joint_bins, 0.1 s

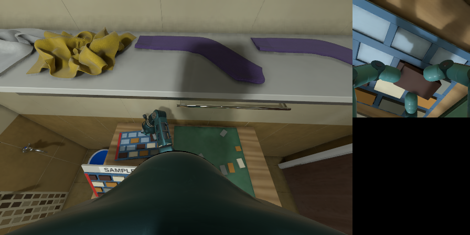R joints -14 17 84 40 -91 108, 453 169 53, -4 1 -100, 1 -100 -1, 36, tips 0 -25 136, 24 14 137, -24 14 137. Torso joints 752. Base. Head 0 57. Camera 99 0 833, 54 0 -84, 0 -100 0

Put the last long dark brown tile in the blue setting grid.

119 137 114 128 131 122 37 128 128 128 128 128 128 129 128 128 128 128 128 128 128 128
